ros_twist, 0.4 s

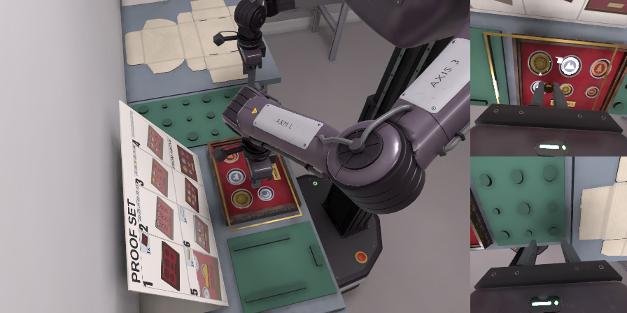R 223 -298 90, 0 0 -100, -15 -99 0, 49. L 349 40 69, 0 0 -100, -15 -99 0, 17. Base. Camera 562 462 822, -21 -55 -81, -93 37 -1

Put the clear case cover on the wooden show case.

right_twist: {linear: {x: 0.000, y: -0.002, z: -0.001}, angular: {x: 0.00, y: 0.00, z: 0.00}}
right_gripper: {position: 0.049}
left_twist: {linear: {x: -0.025, y: -0.101, z: 0.000}, angular: {x: 0.00, y: 0.00, z: 0.00}}
left_gripper: {position: 0.007}
cmd_vel: {linear: {x: 0.000, y: 0.000}, angular: {z: 0.000}}
